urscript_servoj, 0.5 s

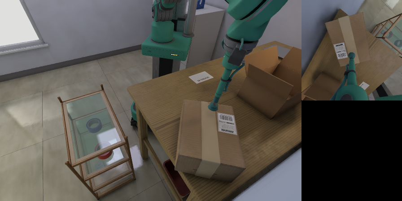R joints -28 52 4 42 -30 98 -2, 702 339 930, -1 0 -100, 0 -100 0, 40. Torso joints 505. Camera 1100 248 1301, -69 -22 -69, -30 95 -1
servoj([-0.4844, 0.9071, 0.0752, 0.7388, -0.5226, 1.7173, -0.0420])
rq_move(0)
set_torso([0.505])

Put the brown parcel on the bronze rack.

servoj([-0.4532, 1.1477, -0.0384, 0.5089, -0.5846, 1.8451, -0.1312])
